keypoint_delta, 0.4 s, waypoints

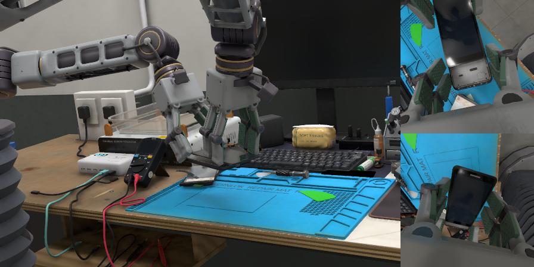R 29 237 984, -12 96 24, -85 2 -52, 65. L -27 250 1072, 29 85 -43, -83 1 -55, 70. Camera 1112, -2 21 98, 99 11 0

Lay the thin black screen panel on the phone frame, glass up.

R483504525490500496507500506 L500500500508499505492500494
